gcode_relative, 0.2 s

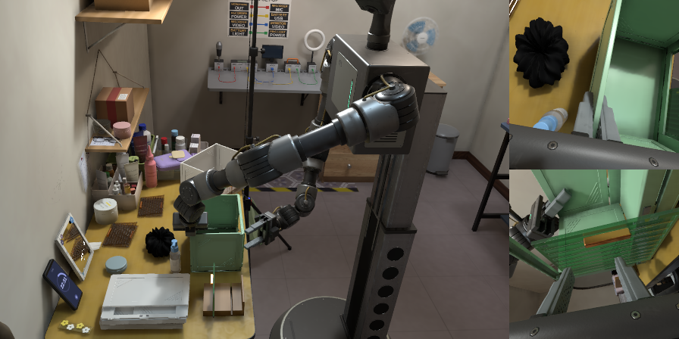R 410 54 90, 78 63 1, 0 0 -100, 56. L 607 64 129, 0 -50 -86, -100 0 0, 5. Base. Camera 563 1319 1091, -11 -86 -49, -99 10 5

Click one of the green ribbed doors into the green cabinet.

T1 G91 G1 X4.4 Y3.5 Z0.1
T2 G91 G1 X-0.5 Y0.1 Z0.0 A0.0 B0.0 C0.0 S0.3
